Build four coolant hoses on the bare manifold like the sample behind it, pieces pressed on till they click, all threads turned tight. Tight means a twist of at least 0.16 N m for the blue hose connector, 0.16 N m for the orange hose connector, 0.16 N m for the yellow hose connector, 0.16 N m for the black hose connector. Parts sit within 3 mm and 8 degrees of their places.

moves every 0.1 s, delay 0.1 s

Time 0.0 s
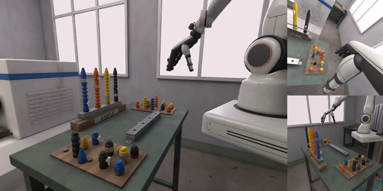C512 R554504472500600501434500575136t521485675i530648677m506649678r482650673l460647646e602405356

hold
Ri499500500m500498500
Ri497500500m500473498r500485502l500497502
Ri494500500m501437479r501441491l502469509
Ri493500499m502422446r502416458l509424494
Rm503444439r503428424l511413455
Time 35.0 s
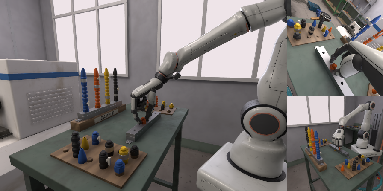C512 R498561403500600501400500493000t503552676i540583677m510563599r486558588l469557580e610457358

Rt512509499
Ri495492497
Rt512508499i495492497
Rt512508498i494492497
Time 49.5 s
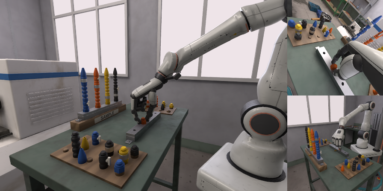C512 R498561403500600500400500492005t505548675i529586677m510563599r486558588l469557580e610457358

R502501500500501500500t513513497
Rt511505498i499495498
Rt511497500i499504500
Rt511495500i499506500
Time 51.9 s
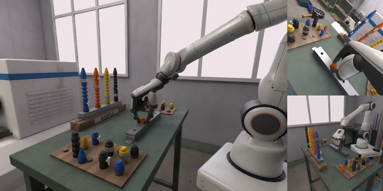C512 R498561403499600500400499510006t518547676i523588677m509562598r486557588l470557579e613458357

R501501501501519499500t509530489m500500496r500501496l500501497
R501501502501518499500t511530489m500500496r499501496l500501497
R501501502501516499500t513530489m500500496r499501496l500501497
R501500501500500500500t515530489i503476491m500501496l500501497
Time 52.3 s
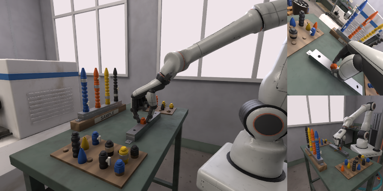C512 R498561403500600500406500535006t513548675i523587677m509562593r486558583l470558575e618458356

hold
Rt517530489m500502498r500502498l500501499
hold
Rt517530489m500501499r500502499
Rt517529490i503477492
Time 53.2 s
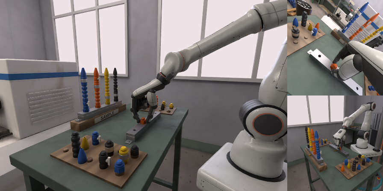C512 R498561403499600500404499527009t513546676i523589677m509564589r486560580l469560572e618458356

R500490501500498500500t500498500i500501500
R500478500500508500500t500497500i500502500
R499471492500508500500t503490500i499508500m500498507r500498503l500500503
R496472479500500500500t506491500i499507500m500499508r500498509l501497507
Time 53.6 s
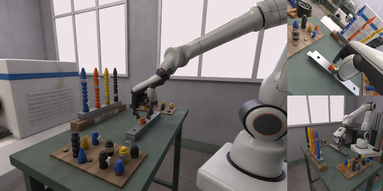C512 R498555402500600500404500529013t513543676i523591677m509564589r486559580l469560573e619459355

R491478465500493500500t506494500i499504500m500499508l500498504
R488486454500490500500t504498501m500500508l501497507
R487492449500489500500t502500501m500499507r500500503l501498505
R487495448499489500500t502500500m500498505r500500503l501499505
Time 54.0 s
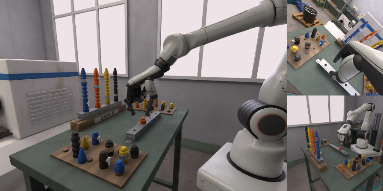C512 R494547386500600501402499519023t520535677i522597677m509562600r486557589l469556580e625460357

R487497446498489500500i499500501m499500503r500500503
R487499446498489500500m499500502r500500503l500500502
R487500448499489500500
R487501448499489500500
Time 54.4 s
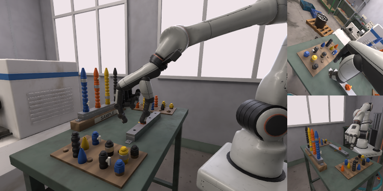C512 R489546363500600502400500503023t521536676i521598678m509561604r486557593l470556584e624459363

R487503447498489500500
R488506448498489500500
R489509454498490501500
R492513466498492501500
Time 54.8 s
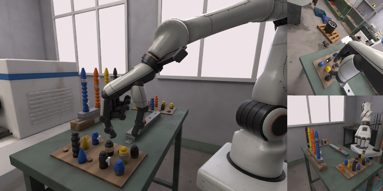C512 R484548341501600502401501487023t521536676i521598679m509561605r486557593l469555585e615458367

R495511479498494501500
R499505492
hold
hold
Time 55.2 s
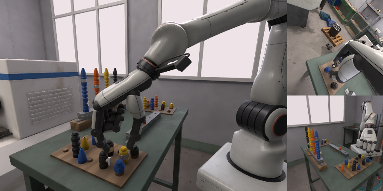C512 R482551333500600501402500481023t521536676i521598679m509561605r486557593l469555585e610457367

R500501501
R500511501
R501522501499499500500
R501527501
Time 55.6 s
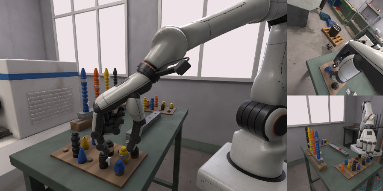C512 R482554333500600500402500480023t521536676i521598679m509561605r486557593l469555585e609457367

R501524501t500502500i500495499
R501518501t500504500i500493499
R501511501
R501505501t500503500i500496500
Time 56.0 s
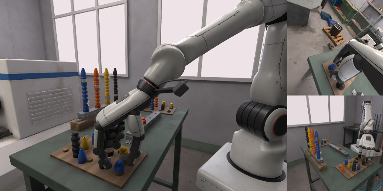C512 R482564333500600500402500480018t521538676i522593678m509561605r486557593l469555585e605456366

Rt500503500i500496500
Rt500503500i501496500
Rt500503500i501496500
Rt500504500i501496500
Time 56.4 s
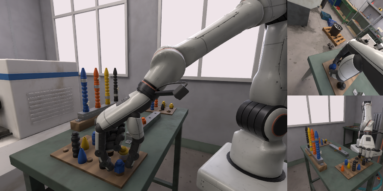C512 R482565333500600500402500480012t522542676i523589678m509561605r486557593l469555585e605456366

Ri500496500
Ri500497499
Rt501509498i500491497m500500497r500501497l501500497
Rt502516495i502485494m501500495r500500496l501501496
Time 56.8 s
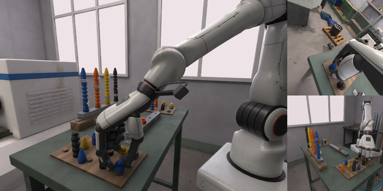C512 R482565333500600500402500480010t521543677i523587678m508561605r486557593l469555585e605456366

Rt502518494i502484494r500500496
R501498500t502519495i503483495m500500495r500500496l501501496
R501486500i502483495m500500496r500500496
R500472501t502517495m500500496r499501496l501501497
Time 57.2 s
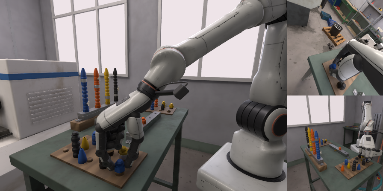C512 R482565333500600500402500480008t521544676i523586677m509562600r486557589l470556580e605456366

R501459502500501500500t502517495m500500496r499501496l500501497
R501452504m500500496r500501496l500501497
R502450512500502499500m500500496r500501496l500501497
R504454522500503499500m500500496r500501497l500501497
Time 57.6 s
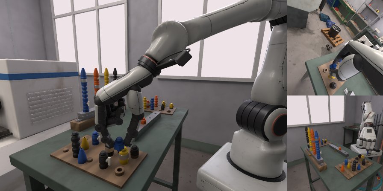C512 R482546334499600499402499481008t521545676i522586678m509562594r486558583l470558576e611457367

R506469534500503499500
R507484545500502499500m500501497r499502498l500501498
R508499551501502499500
R509510551501503500500
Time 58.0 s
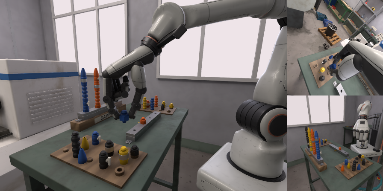C512 R484535350500600499401499485009t521545676i522586678m510563590r486560580l469559573e618458366

R509518551501503500500
R508521549501503500500
R508523548501503499500
R507524545501503499500
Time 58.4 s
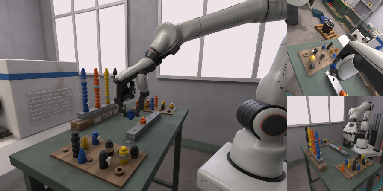C512 R487542371499600499401499489009t521545676i522586678m510563589r486560580l469560572e620458361

R506524537501503500500
R505521525
R503513513502501500500
R502505505
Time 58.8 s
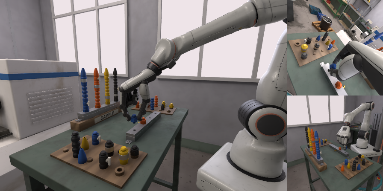C512 R489552385500600499400500492009t521545676i522586678m510563589r486560580l469560572e615458359

hold
hold
hold
hold
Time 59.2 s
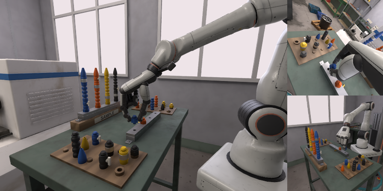C512 R489552386500600501400500493009t521545676i522586678m510563589r486560580l469560572e614458359

hold
R500499499
hold
hold
hold
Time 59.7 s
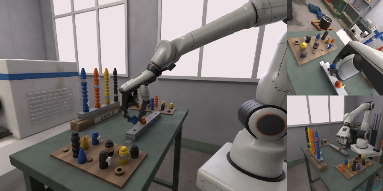C512 R489552385500600501400500493009t521545676i522586678m510563589r486560580l469560572e615458359

R502507501
R502515502
R502516502
R501511501
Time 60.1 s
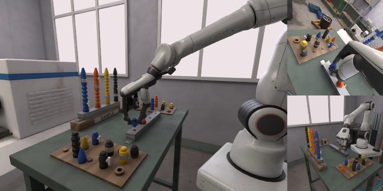C512 R489556386500600501400500493009t521545676i522586678m510563589r486560580l469560572e614457360

R501507500
R501506500
R501505500
R501504500
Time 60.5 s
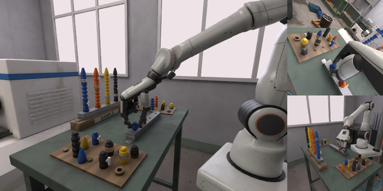C512 R489560386500600501400500493009t521545676i522586678m510563589r486560580l469560572e612457360

hold
hold
Rt501506498i501494498m500500502r500499501l500500501
Rt500496500i500504500m500500503r500499503l500499502
Rt498495500i502504500m500499504r500499504l501499503
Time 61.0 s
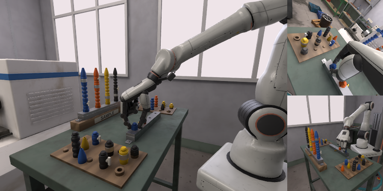C512 R489560386500600501400500493009t521545676i522587678m510563590r486560580l469560572e612457360

Rt492498500i508502500m500499504r500500504l501499503
Rt486503500i514497500m500500503r500500503l501500503
R500499501t483508500i515492500m500500503r500500502
Rt488509500i510491500r500500502l501500502
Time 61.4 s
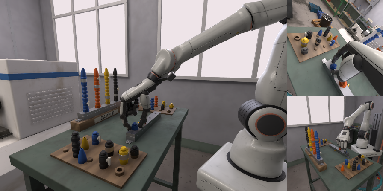C512 R489561386500600501400500493013t513542676i530590678m510562594r486559584l469558576e612457360

Rt498510500i502490499m500500502
Rt507512499i495488497
Rt511513498i493487496m500500502r500499501
Rt511507500i494490497
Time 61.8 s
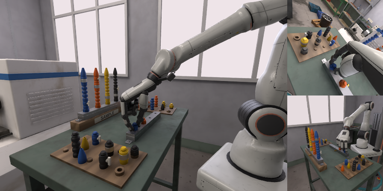C512 R489561386500600501400500493000t504553676i539580678m510562597r486559586l469558578e612457360

Rt512506500i495491497l500500501
Rt512506499i494491496r500500501
Rt513507497i494491495
Rt513508497i493490495
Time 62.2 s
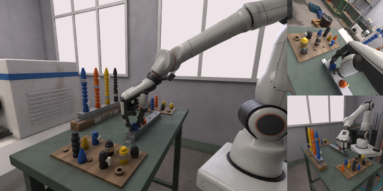C512 R489561386500600501400500493000t508551677i535582679m510562598r486558587l469558579e612457360

Rt513510496i493489495
R501499500499501500500t513511496i494489495m500500501
Rt512513496i495488496
R501499500500500500500t511514496i497487496
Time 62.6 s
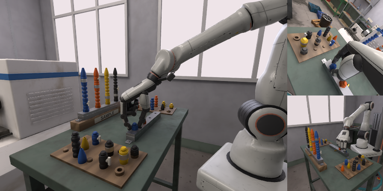C512 R489561386500600500400500493008t515545676i526586678m510562599r486558588l469558579e611457360

Rt505499500i497501500
Rt503496500i499504500
Rt501496500
R501499500t495498500i505502500r500500501
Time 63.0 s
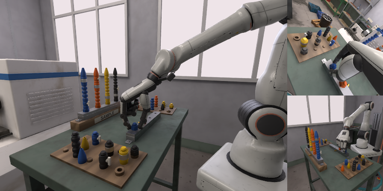C512 R489561386500600500400500493013t521542677i522589678m510562599r486558588l469558579e611457360

Rt488502500i511498500
Rt483507500i515494500
Rt485509499i513492499
Rt494510499i506491499
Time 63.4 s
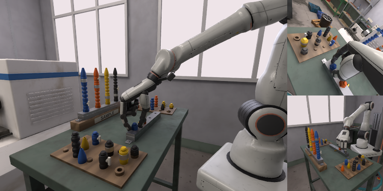C512 R489561386500600500400500493009t506544677i536587678m510562599r486558589l469558579e612457360

Rt504511499i498489498
Rt511513499i494487497
Rt512508500i494490497
hold
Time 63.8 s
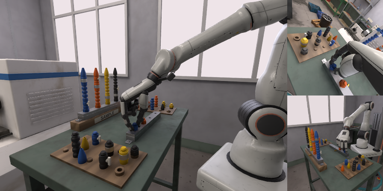C512 R489561386500600500400500493000t505553676i538579678m510562599r486558589l469558579e612457360

Rt512507499i495491497
Rt512507498i494491496
Rt513508497i493491495
Rt514509497i492491495
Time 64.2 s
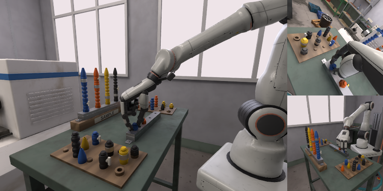C512 R489561386500600500400500493001t508549677i534582678m510562599r486558589l469558579e612457360

Rt514510496i493490495
Rt513512496i494488496
Rt512513496i496487496
Rt505500500i496500500
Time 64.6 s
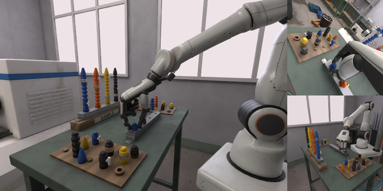C512 R489561386500600500400500493008t517545677i525586678m510562599r486558589l469558579e611457360

Rt503498500i498502500
Rt502496499i500504499
Rt498497499i503503499
Rt491500500i509500500
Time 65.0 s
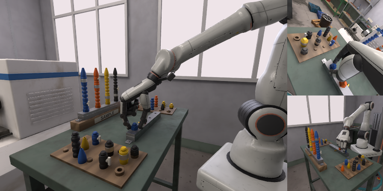C512 R489561386500600500400500493013t521541676i522590678m510562599r486558589l469558579e612457360

Rt484505500i514496500
Rt484509500i515492500
Rt490510500i509491500
Rt501511500i501490499
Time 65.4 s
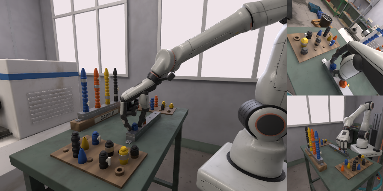C512 R489561386500600500400500493008t506545676i537587678m510562599r486558589l469558579e612457360

Rt508512499i494487497
Rt511512498i493487496
Rt511507499i494491497
Rt512506499
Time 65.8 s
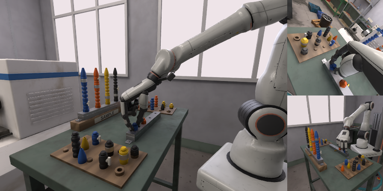C512 R489561386500600500400500493000t505553676i537579678m510562599r486558589l469558579e612457360

Rt513507498i495491496
Rt513508498i494491496
Rt514509497i493491495
Rt514510496i493490495
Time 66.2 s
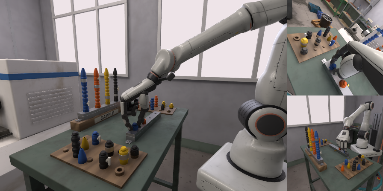C512 R489561386500600500400500493003t509549677i533583678m510562599r486558589l469558579e611457360

Rt513511496i493489495
Rt513513496i495487496
Ri497487496
Rt504499500i498501500
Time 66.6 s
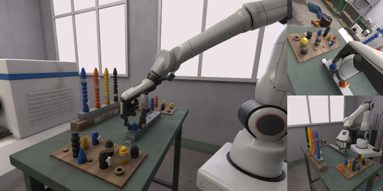C512 R489561386500600500400500493009t518544677i524587678m510562599r486558589l469558579e611457360

Rt502496499i499504499
Rt500496499i501504499
Rt494499500i506502500
Rt487503500i513497500
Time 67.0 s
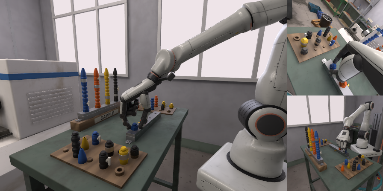C512 R489561386500600500400500493014t520541676i523590677m510562599r486558589l469558579e612457360

Rt483508500i515493500
Rt487509500i512491500
Rt496510500i504491499
Rt506512499i497489498
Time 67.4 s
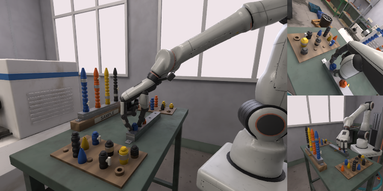C512 R489561386500600500400500493005t504547676i539584678m510562599r486558589l469558579e612457360

Rt511513498i493487496
Rt511507499i494490497
Rt511506499i494491497
Rt512507499
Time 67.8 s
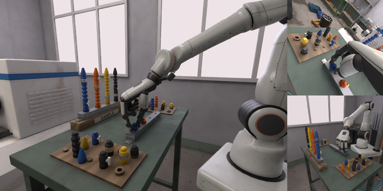C512 R489561386500600500400500493000t506552676i537580678m510562599r486558589l469558579e612457360

Rt512508498i494491496
Rt513509497i493491495
Rt514509497i493491495
Rt514511496i493489495
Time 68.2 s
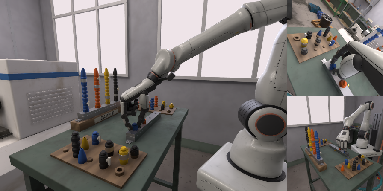C512 R489561386500600500400500493003t509548676i533583678m510562599r486558589l469558579e612457360

Rt513512496i494488496
Rt512514496
Rt505500500i497500500
Rt502497500i499503500
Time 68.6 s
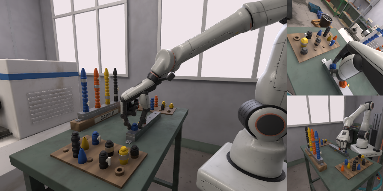C512 R489561386500600500400500493009t518544677i523587678m510562599r486558589l469558579e611457360

Rt501496499i500504499
Rt497498499i504502499
Rt489501500i510499500
Rt484506500i515495500
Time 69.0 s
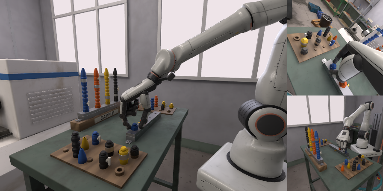C512 R489561386500600500400500493014t520541676i523590677m510562599r486558589l469558579e612457360

Rt484509500i514492500
Rt493510500i508491500
Rt502511500i499490499
Rt510513499i494487497
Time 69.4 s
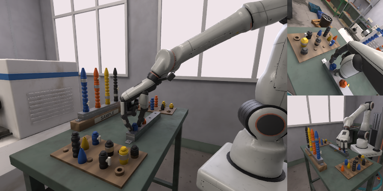C512 R489561386500600500400500493001t502550676i540582678m510562599r486558589l469558579e612457360

Rt510512498i493487496
Rt511507499i495491497
Rt512506499i495491497
Rt513506498i494492496
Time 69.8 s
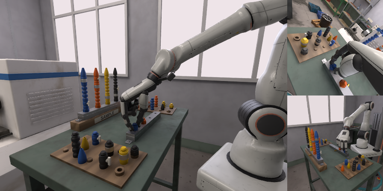C512 R489561386500600500400500493000t506552676i537580678m510562599r486558589l469558579e612457360

Rt513508497i493491495
Rt514509497i493491495
Rt514510497i493490496
Rt514512497i494488496
